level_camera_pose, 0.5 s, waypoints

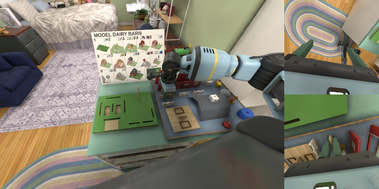R 119 443 363, 0 100 0, -13 0 99, 10. L -464 272 66, 0 100 0, 95 0 31, 110. Base. Head -18 50. Camera 478, 0 77 64, 100 0 0
R530611341500600500487500599010 L384568266500600500595500531110 B500500500 E500500

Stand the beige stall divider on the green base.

R530607341501600500487500599000 B500499500
